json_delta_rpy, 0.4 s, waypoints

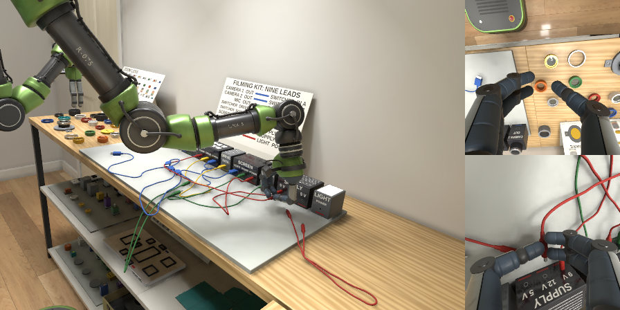R 571 -481 46, 4 33 -94, 8 94 33, 1, tips 0 -6 127, 12 11 131, -12 12 130. L 372 369 176, 0 0 -100, 18 98 1, 24, tips 0 21 146, 12 -19 147, -12 -20 147. Base. Camera -102 -966 447, 68 66 -33, 71 -70 7

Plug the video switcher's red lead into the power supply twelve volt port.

{"right": {"position": {"x": 21.1, "y": -5.2, "z": -17.8}, "rotation": {"roll": 0.7, "pitch": -0.2, "yaw": 1.1}, "grip": 0.00, "thumb": {"thumb_x": 0.0, "thumb_y": 12.9, "thumb_z": -8.3}, "index": {"index_x": 0.0, "index_y": -16.1, "index_z": -10.2}, "middle": {"middle_x": 0.0, "middle_y": -10.9, "middle_z": -6.9}}, "left": {"position": {"x": 0.0, "y": -0.1, "z": -0.2}, "thumb": {"thumb_x": 0.0, "thumb_y": -0.2, "thumb_z": -0.1}, "index": {"index_x": 0.0, "index_y": 0.1, "index_z": -0.6}, "middle": {"middle_x": 0.0, "middle_y": -0.2, "middle_z": 0.2}}, "base": {"forward": 0.1, "left": 0.0, "turn_left": 0.0}}
